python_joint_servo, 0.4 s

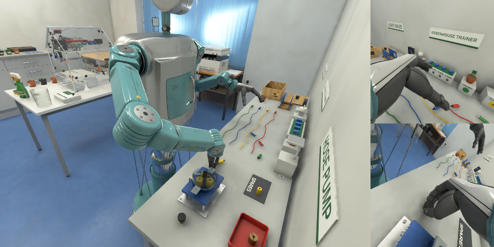R joints 73 39 -106 100 95 -35 -46, 368 -86 32, 0 0 -100, -9 100 0, 21, tips 15 29 125, 24 64 126, 7 65 125. L joints -24 23 20 144 13 -56 79, 396 343 202, 66 -40 -63, -59 -80 -11, 96, tips 15 12 123, 21 -106 124, 4 -106 125. Torso joints 389. Base. Camera 572 -658 575, -46 74 -49, 83 55 4
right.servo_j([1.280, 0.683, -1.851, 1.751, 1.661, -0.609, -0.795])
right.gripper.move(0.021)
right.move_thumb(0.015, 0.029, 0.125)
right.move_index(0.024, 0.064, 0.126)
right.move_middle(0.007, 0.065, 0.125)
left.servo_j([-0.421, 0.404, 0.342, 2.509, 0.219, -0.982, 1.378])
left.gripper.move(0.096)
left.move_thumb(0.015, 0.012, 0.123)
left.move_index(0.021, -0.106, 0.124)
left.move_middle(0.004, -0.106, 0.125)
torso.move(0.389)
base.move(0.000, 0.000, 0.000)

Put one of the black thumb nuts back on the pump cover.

right.servo_j([1.340, 0.632, -1.760, 1.649, 1.946, -0.962, -1.315])
right.gripper.move(0.006)
right.move_thumb(0.016, 0.039, 0.122)
right.move_index(0.023, 0.058, 0.124)
right.move_middle(0.007, 0.060, 0.124)
left.servo_j([-0.420, 0.405, 0.343, 2.510, 0.221, -0.984, 1.378])
